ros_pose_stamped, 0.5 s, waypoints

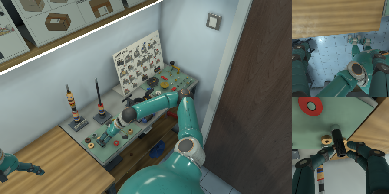R 499 -50 73, 39 50 -77, -59 78 21, 27, tips 0 -23 145, 12 22 147, -12 21 147. L 293 328 396, 0 0 -100, 0 -100 0, 126, tips 0 75 145, 12 -74 147, -12 -74 147. Base. Camera -176 228 1058, 55 -46 -70, -64 -77 1
right_pose: {position: {x: 0.4987, y: -0.0500, z: 0.0727}, orientation: {x: -0.267, y: 0.903, z: 0.197, w: 0.274}}
right_gripper: {position: 0.0273}
right_thumb: {thumb_x: 0.0000, thumb_y: -0.0227, thumb_z: 0.1455}
right_index: {index_x: 0.0115, index_y: 0.0219, index_z: 0.1470}
right_middle: {middle_x: -0.0115, middle_y: 0.0214, middle_z: 0.1466}
left_pose: {position: {x: 0.2925, y: 0.3278, z: 0.3961}, orientation: {x: 1.000, y: 0.000, z: 0.000, w: 0.000}}
left_gripper: {position: 0.1261}
left_thumb: {thumb_x: 0.0000, thumb_y: 0.0751, thumb_z: 0.1454}
left_index: {index_x: 0.0115, index_y: -0.0741, index_z: 0.1465}
left_middle: {middle_x: -0.0115, middle_y: -0.0741, middle_z: 0.1465}
base: {forward: 0.0000, left: 0.0000, turn_left: 0.000}

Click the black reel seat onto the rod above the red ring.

right_pose: {position: {x: 0.4982, y: -0.0499, z: 0.0518}, orientation: {x: -0.267, y: 0.903, z: 0.196, w: 0.275}}
right_gripper: {position: 0.0152}
right_thumb: {thumb_x: 0.0000, thumb_y: -0.0177, thumb_z: 0.1455}
right_index: {index_x: 0.0115, index_y: 0.0159, index_z: 0.1470}
right_middle: {middle_x: -0.0115, middle_y: 0.0164, middle_z: 0.1466}
left_pose: {position: {x: 0.2926, y: 0.3277, z: 0.3961}, orientation: {x: 1.000, y: 0.000, z: 0.000, w: 0.000}}
